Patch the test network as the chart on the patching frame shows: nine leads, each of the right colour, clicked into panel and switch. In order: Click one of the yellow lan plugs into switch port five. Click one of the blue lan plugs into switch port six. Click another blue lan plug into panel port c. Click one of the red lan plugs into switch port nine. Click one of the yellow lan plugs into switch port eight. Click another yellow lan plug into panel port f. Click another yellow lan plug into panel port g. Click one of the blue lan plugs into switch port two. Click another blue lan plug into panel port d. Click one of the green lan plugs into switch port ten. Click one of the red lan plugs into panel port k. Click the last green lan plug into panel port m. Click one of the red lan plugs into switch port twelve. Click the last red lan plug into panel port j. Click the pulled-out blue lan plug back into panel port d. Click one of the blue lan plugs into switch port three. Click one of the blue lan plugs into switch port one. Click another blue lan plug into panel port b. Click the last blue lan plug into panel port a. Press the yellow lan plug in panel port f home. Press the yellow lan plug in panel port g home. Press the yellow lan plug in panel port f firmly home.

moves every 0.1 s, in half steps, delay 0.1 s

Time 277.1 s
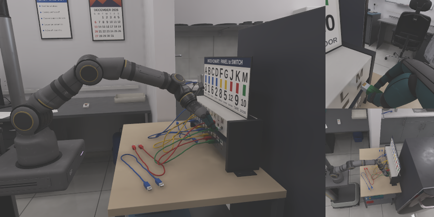C514 R545567432556583504510498401004t513528605i513551606m506538553e440513434

hold
R502500499
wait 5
R496498498
R493498498500498500500
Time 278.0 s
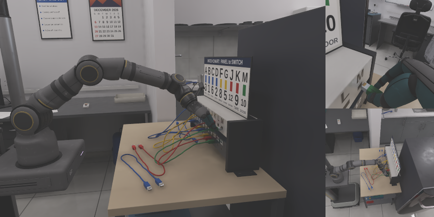C514 R545567432556583504510498401004t513528605i513551606m506538553e440513434

R495498497497494503500
R497498497495488507500t500508498
R502498499494486508500
R502498499492484509500
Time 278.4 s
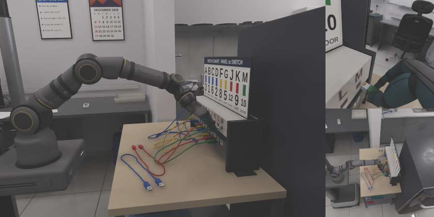C514 R544567432554584505514497401004t513528605i513551606m506538553e440512433

R502498499492482509500
R502498499492482509500
hold
hold
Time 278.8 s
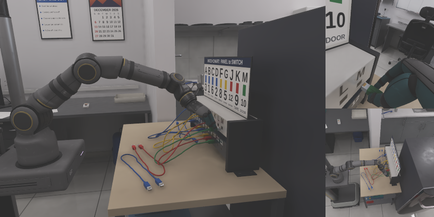C514 R544567432549587506523494403004t513528605i513551606m506538553e439512432

hold
R499498498
hold
R499498498498500501500
hold
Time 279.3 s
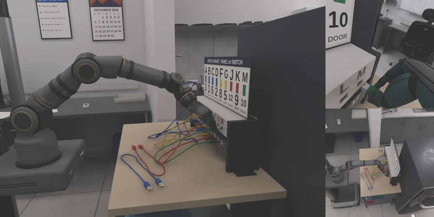C514 R544566432549587506525493403004t513528605i513551606m506538553e439512432

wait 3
R502500499
hold
R503500500
R503500500
R506500500
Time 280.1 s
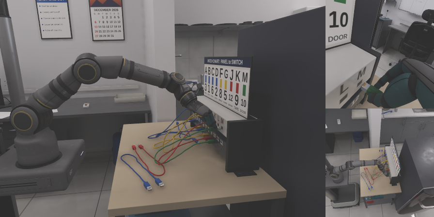C514 R545566432548588506525493404004t513528605i513551606m506538553e440512432

R508500501
R511500501t499508498
R511500501
hold
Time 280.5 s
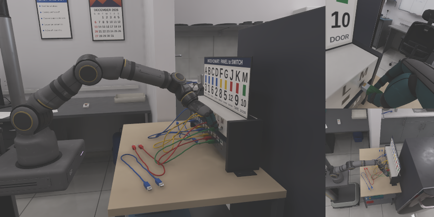C514 R546567432548588506525493404004t513528605i513551606m506538553e440513432

R504500499
hold
hold
hold
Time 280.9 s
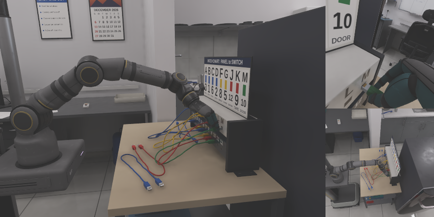C514 R547567432548588506525493404004t511528605i513551605m506538553e441514433

Rt502508498
hold
hold
Rt502509497i501492498
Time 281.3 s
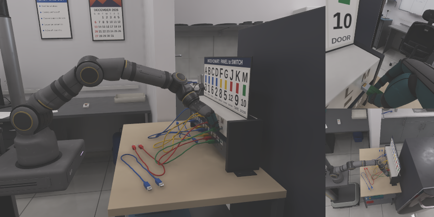C514 R547567432548587506525493404004t512528605i513551605m506538553e441514433

R502498499503500500500t502508497i501493498
R503498500503504500500
R504498502506508500500i501492498
R505500503506510500500
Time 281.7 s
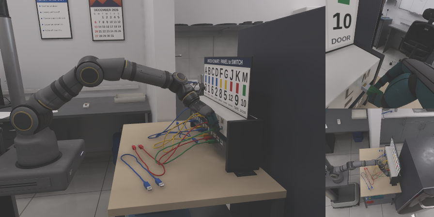C514 R547567432548587506524494403003t512529604i513551606m506538553e441514433

R508498503506510500500t502508498
R508500503506508500500t502510498i502490497
R511500504504508502500t503511497i502488496
R511500504503506500500t503513496i502487495
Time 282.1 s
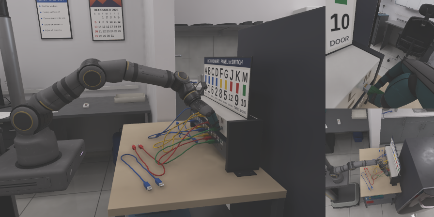C514 R547566433548587506519497402003t511529604i513552606m506538553e443517434

R510500502503504500500t504514495i503485494m500500499
Rt504515495i503484494
R506502500
hold
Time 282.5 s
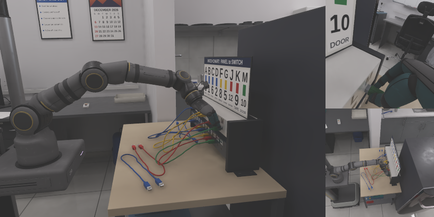C514 R548566433548588506517498401002t511530604i514551605m506538553e444519434

hold
Rt505517494i503482493
R505500503503506500500t506527487i505472486m500500501
R507500505504512499500t508536478i507463477
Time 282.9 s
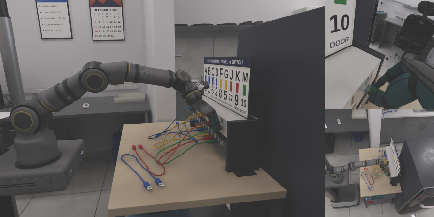C514 R548566433548588506517498401002t511530604i514551606m506538553e444519434

R508500506506514500500t508536478i507463476
R509500508506514500500
R512502508506514500500t510534479m500500499
R514502507506514500500
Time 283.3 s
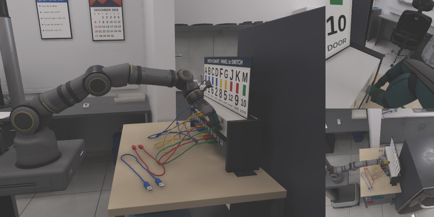C514 R549566433548588505508501400000t508532603i513552605m506538553e447524437

R515502508506512500500
R515504508507510499500
R515504508
R512506508504504499500t511533480e516578537
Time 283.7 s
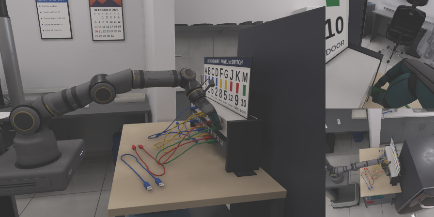C514 R550566433548588504501504400000t506533603i513552606m506538552e449530439

Re512568532
hold
hold
hold
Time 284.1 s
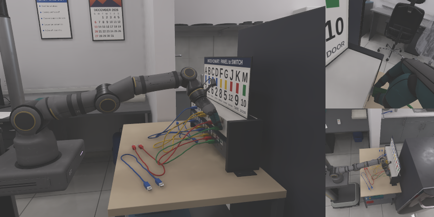C514 R550566433548588504499505400000t504534602i513552606m506538552e450540443

hold
hold
R505504506t508521491i505474489e496458483
R497506505t502504499i501495499
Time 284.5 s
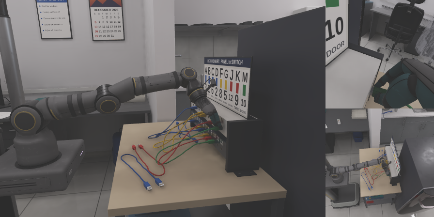C514 R550566433548588504499505400000t504534602i513553606m506538552e451541444

R491506502t500499500i500501500
R490506501502498499500t501498500
R487504498500494494500t500497500i500500499
R479502494498488489500t500497500i500500499
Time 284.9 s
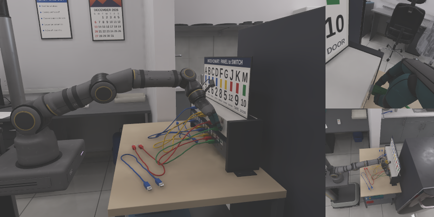C514 R550567434549587504501505400002t504532602i513557606m506538552e448528439

R471500491497484484500t503491501i500502499m500499503
R464500489497484484500t505492502m500499505
R465502490498486486500t506494502m499500506
R471504494498488489500t505497501i500499500m499500505
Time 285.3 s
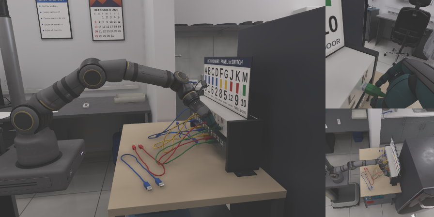C514 R546566433555583507509502400010t507525603i513558605m506537556e442516434

R480502496499492493500t504498501i500498500m500500505
Rm500499503
Rm500500502
Rm500500501
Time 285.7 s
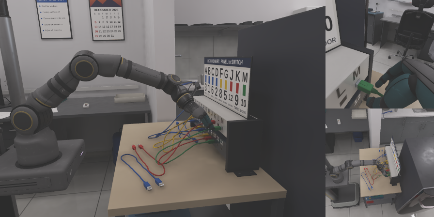C514 R543567433558581509513501401012t512522604i513557605m505536561e438509432

R500500497
hold
Rt501503500i500498500
R500498497t500505500i500495500
R502498496t500505500
R500496494t500505500i500495500
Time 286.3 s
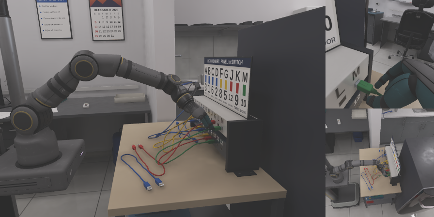C514 R543567432558581509513501401007t512525605i513554605m505536562e437509432

R502498493t500505500i500495500
R500498494t500505500i500495500
Rt500505500i501495500
R500498497t501500500i501494500
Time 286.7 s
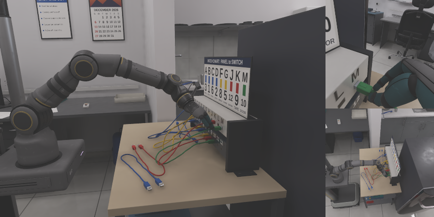C514 R543566432558581509513501401000t512530605i513549606m505536562e437509432

R502496499t501502500i501496500
R504498499t501512496i502489496m500500499
R507498499t502522490i503481490m500500498
R511500501t503525490i504479489m500500497
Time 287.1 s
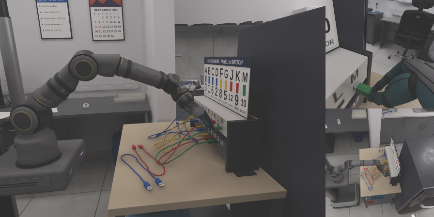C514 R543566431558581509513501401000t512531605i514544606m505536561e437509432

R515500503t502519493i502483492m500500497
R518502503t502516495i502485494m500500497
R521502503t503516494i503484493
R524504503t503517493i503482492m500500498
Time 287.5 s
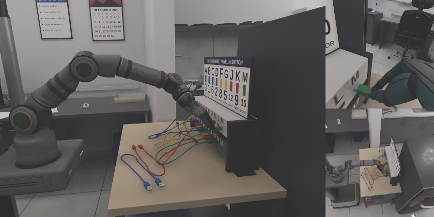C514 R544565431558581508512501401000t511535604i514545606m505536558e438510432

R527504503
R531506505t505519492i504480491m500501498
R506504500500500500500
R503508503500498500500t506522491i504479490
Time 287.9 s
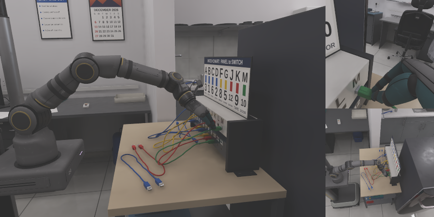C514 R545565431558581508512501401000t506535604i514544606m505537556e439512432

Rt509522490i504478488m500500499
Rt509523490i504477488
Rt508524489i504476487m500500499
R500508500t508525488i504475486
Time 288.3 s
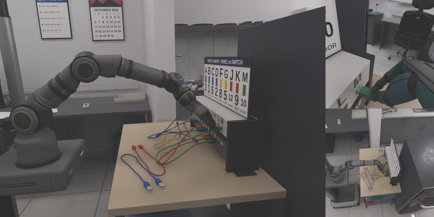C514 R545565431558581508513501401000t507535604i515544606m505537554e439510432

Rt508526487i504474485m500500499
R498510501
R493510501
hold
R490508501
hold
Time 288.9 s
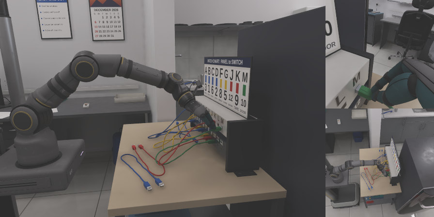C514 R544565431558581508513501401000t508535604i515544606m505537554e438510432

hold
R497502500502500499500t507519490i503482489m500501499
R499500498i502491494
Rt507514493i502490494
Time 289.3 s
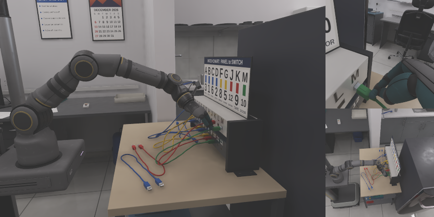C514 R543566432558581509513501401000t508546599i516530599m505538553e437509432

hold
Rt507513493
Rt507506497i501497497m500499501
Rt505491503i498512503m500497504
Rt504478506i497524505m500499506
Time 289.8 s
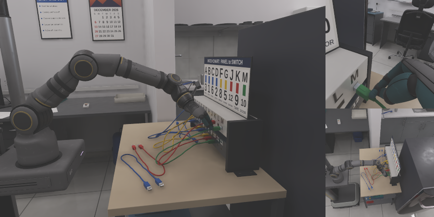C514 R543566431558581509513501401000t508545600i516531600m505538553e437509432

Rt504478505i498524505m500499508
Rt504479505
hold
Rt502488502
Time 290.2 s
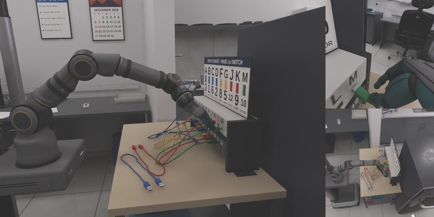C514 R543566431559581509513501401002t511531603i514554605m505536561e437509432

Rt502488502i499501500m500500501
Rt502487501
Rt501497500
R503500500t500502500i499500501
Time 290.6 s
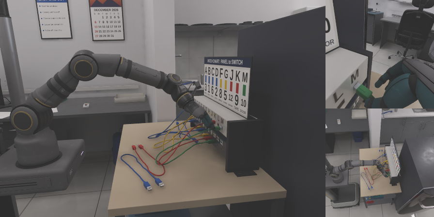C514 R543566431558581509513501401015t513518605i513556605m505536562e437509432

R507500502t500504500
R511502504497500500500
R513502502
R513502502t500502500
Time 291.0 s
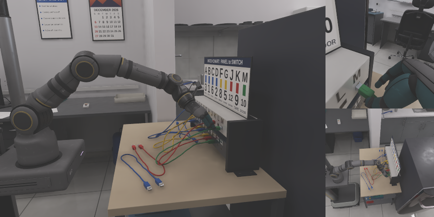C514 R544566432558581508513501401013t513521605i513556606m505536562e438510432

R511502501
R507500499500502500500
R503500500
hold
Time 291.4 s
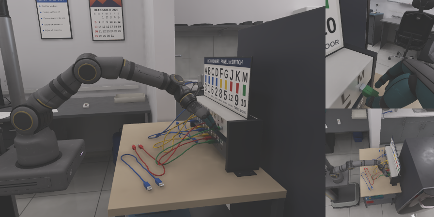C514 R546567432558581508513500401011t513522605i513556606m505536562e440512433

R500500500t500500499
hold
hold
hold
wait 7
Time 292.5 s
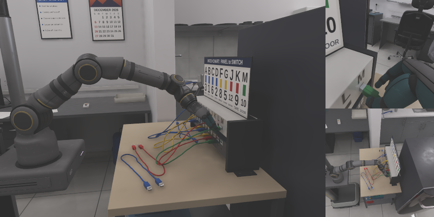C514 R546567432558581507512500401011t513522604i513556606m505536562e440512433

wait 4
Rt500499501i500498500
R500500500t500504501i501494500
R501502502t500504500i501493499
R500502503t500506500i501493500
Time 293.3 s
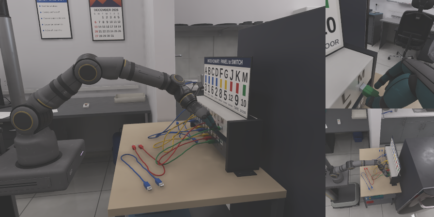C514 R546567432558581507512500401009t513523605i513553606m505536562e440512433

R498502501t500501500i500494500
R500502500503498500500t500502499i500499499
R504500499508498501500t502518493i503484492m500500498
R508498501511498501500t504532485i506472483m500500497
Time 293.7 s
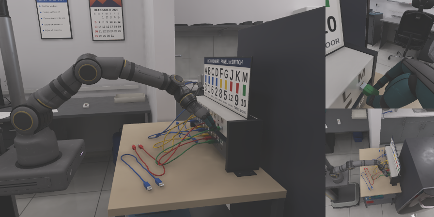C514 R546567433558581508512501401005t513525605i513549606m505536562e440512433

R508498501511500501500t505538479i508466477
R513498502508502501500i507466477m500500497
R513500502508506501500m500500497
R514500504507508502500
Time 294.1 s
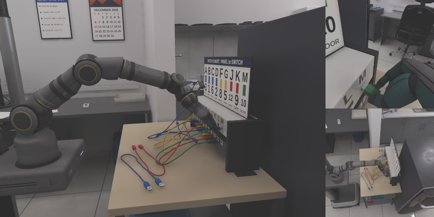C514 R546567433558581512512506401002t512528604i513548605m506536559e440513432

R515502505507508502500m500500497
R517502507507508502500
R518502508507508499500
R519504510507508499500t509535480m500500498
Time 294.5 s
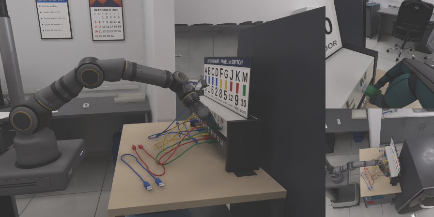C514 R547567433557581512506510401001t509529603i513548605m506537556e442515432

R522504510507508499500
R523504512508506501500
R523506512508506501500t510534481m500501498
R522506513507504499500
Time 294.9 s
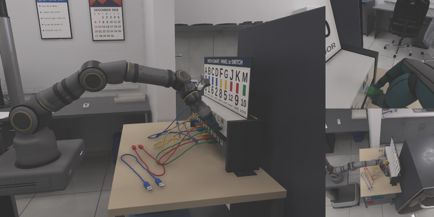C514 R548566433558581512501513401000t506530602i513549605m506537554e444519433

hold
hold
hold
hold
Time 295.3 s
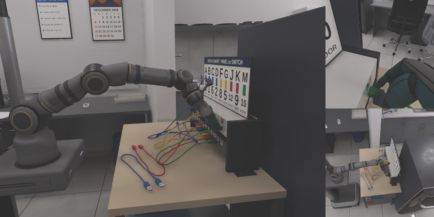C514 R550566433558580512499515401000t504531602i514549605m506538553e445521434

R503506510500498500500t509524490i505473486
R499506508t502507498i501491497
Rt500499500i500501500
R501504507t500498500
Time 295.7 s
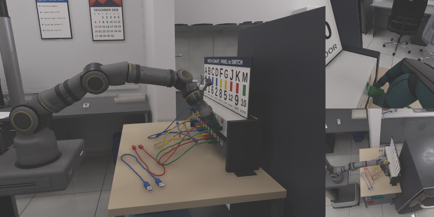C514 R549566433558580512499515401001t504531602i513552606m506538553e445520434

R486492502t500497500i500500499
R462476499500494500500t500497500i500499499
R430466508499478496500t501493501i500502499m500500502
R402466521495458494500t505494502i500502500m500500505
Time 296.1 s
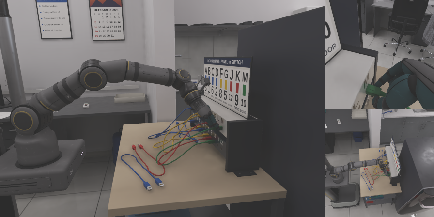C514 R547565434558580513501515401006t504528602i513556606m506538553e443517433

R391482539493438492500t506495502i500502500
R393500553492426491500t506497501i500501500m500500505
R400516562492416488500
R406522568494414487500
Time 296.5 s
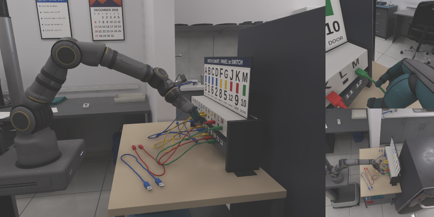C514 R531562440556578528533510406013t511522604i513558605m506537558e426499428

R417522560497422490500m500500502
R431520552498436491500
R446516541499448493500t501500500
R455514536500454494500m499500501
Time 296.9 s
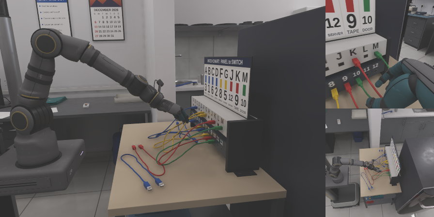C514 R518564450546575547568504427013t512522604i513558605m506537561e413491428

R456516532502456496500
R456520532502456496500m500500501
R456518532502456496500
R458512534502456493500
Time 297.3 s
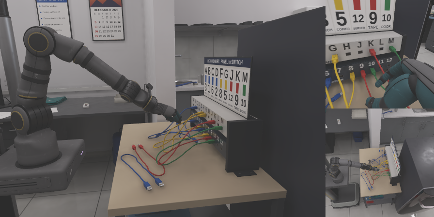C514 R511567456536574557583502445013t513522604i513558605m505537561e409490426

R453508538503450492500m500499501
R443512544505438490500
R431520546505424490500
R422534538503414492500
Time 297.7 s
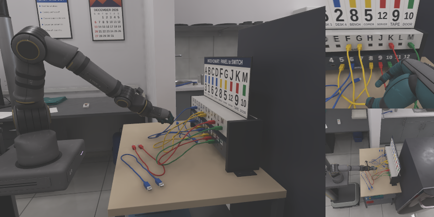C514 R502570463520572566596500470013t513522604i513558605m505536562e410493410

R416550525500410494500
R414566511496410498500
R418578502493416501500
R428588502491428502500
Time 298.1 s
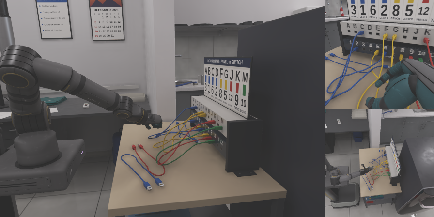C514 R488578467490573568599498517013t513522604i513558605m505536563e412508388

R442588503491444502500
R463578506494464502500
R481558506497480503500
R493534504
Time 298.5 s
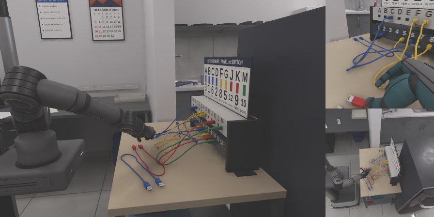C514 R479591468471575559589500545013t513522604i513558605m505536563e417520381

R498516501
hold
hold
hold
R498504507499498498500
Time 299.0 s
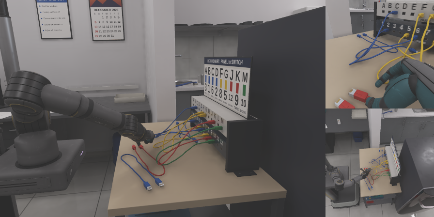C514 R478594468469575558588500547013t513522604i513558605m505536563e419523381

R495506515
R489512528499496498500
R487516535500494500500
R487522535500494500500
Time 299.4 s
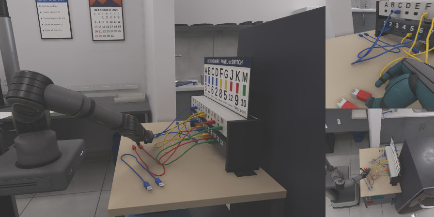C514 R477595470468576557588500548013t513522604i513558605m505536563e420523382

R491524526
R495524515
R498520507
R500514503
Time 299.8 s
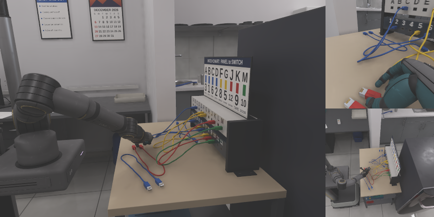C514 R476599475467575557587500550013t513522604i513558605m505536563e424525383

hold
hold
hold
Rt500500501
Rt500504500i500495499m500500499
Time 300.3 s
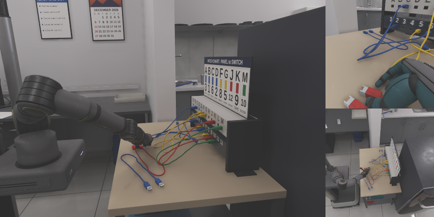C514 R476600475467576557587500550013t513522604i513558605m505536563e425526383

R499500498t500508498i501491498m500500497
R496500498t500512497i501488497
Rt500510497i501490497m500500497
R497498497t500503500i500497500m500500497
